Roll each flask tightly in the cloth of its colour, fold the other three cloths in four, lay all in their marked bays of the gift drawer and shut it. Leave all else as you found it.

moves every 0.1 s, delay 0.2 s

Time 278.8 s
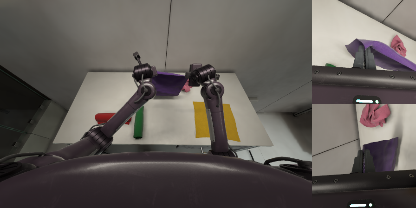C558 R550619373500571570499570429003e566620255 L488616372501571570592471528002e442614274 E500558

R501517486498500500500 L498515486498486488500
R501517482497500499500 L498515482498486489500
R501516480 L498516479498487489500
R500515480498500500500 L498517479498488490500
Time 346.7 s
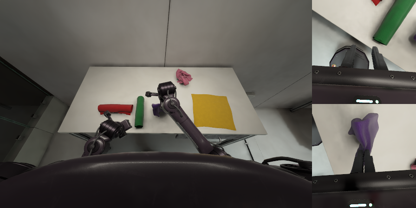C558 R512649339500598520500480598002e560621254 L454657304500594534587483547034e420610199 E500558

hold
hold
hold
R501499498
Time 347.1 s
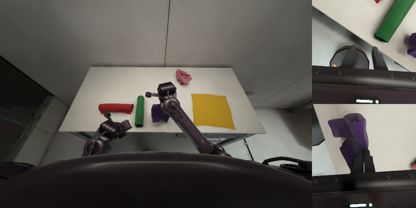C558 R512648340500598521500479598002e560621258 L454657305500594534587483546034e421610202 E500558

hold
R501499495
R500499494
R500500491
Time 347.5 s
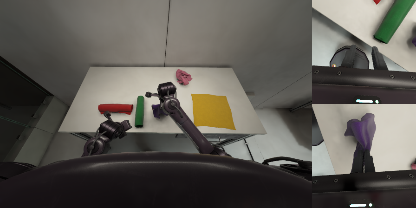C558 R512648339500598521500479598002e560621256 L454657304500594534587483546034e421610201 E500558

R501500487501500500500
R501499481
R501499475 L501499498
R500500473501500500500
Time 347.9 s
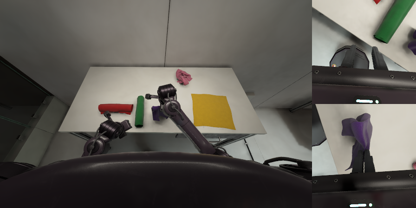C558 R512648334500598522500478598002e564621253 L454657304500594534587483546034e421610201 E500558

R500500473501501500500
R501500473501501500500
R501500472
R500500472
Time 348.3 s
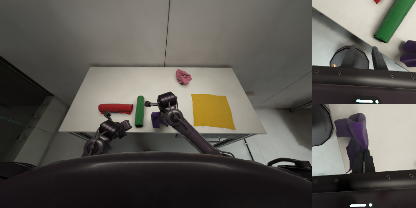C558 R511648323500597523500477597002e572621249 L454657304500594534587483546034e421610202 E500558

R500501473
R501502472
R501503472
R500505473
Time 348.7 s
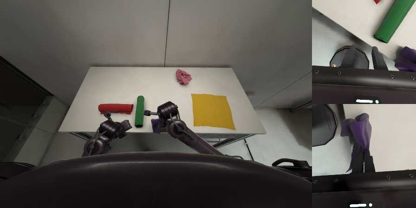C558 R511649311500597524500476597002e581619246 L454657304500594534587483546034e421610202 E500558

R500508474
R500514481
R500521489499500500500
R500525494498500500500
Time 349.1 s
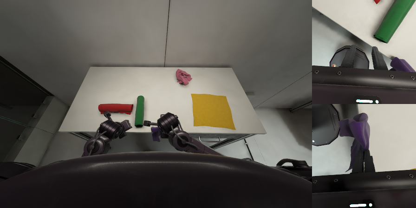C558 R511652300500597524500476597002e587616244 L454657304500594534587483546034e421610202 E500558

R500525496
R500522497499500500500
R501518498
R501512499
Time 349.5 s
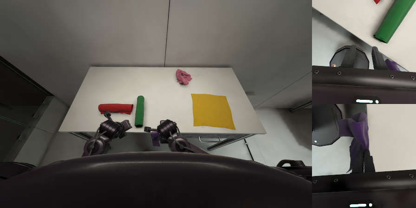C558 R511663298500598521500479598002e585618238 L454657304500594534587483546034e421610202 E500558

R500507499
R500503500
hold
hold
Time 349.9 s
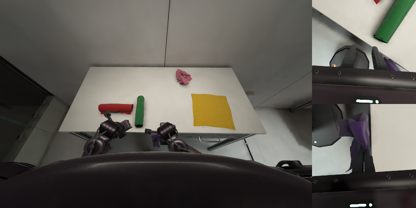C558 R511668298500598521500479598002e584618236 L454657305500594534587483546034e421610202 E500558

hold
hold
hold
hold
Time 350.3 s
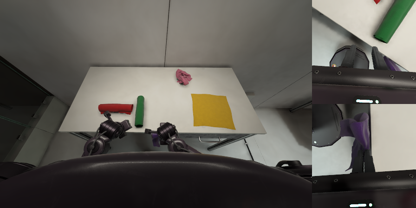C558 R511668298500598521500479598002e584618236 L454657305500594534587483546034e421610202 E500558

hold
hold
hold
R500501499499500500500
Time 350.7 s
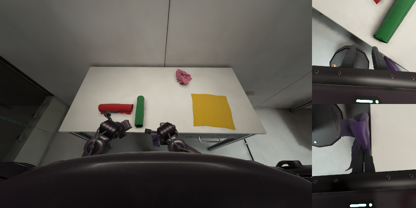C558 R511668298500598521500479598002e584618236 L454657305500594534587483546034e421610202 E500558

R500502501
R500504503499500500500
R500507505498500500500
R500509508497500501500
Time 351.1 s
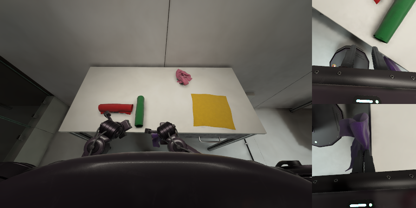C558 R511669299500598520500480598002e582619235 L454657305500594534587483546034e421610202 E500558

R500509510497500501500
R500509512497500500500
R501508513496500499500
R501507514496500500500
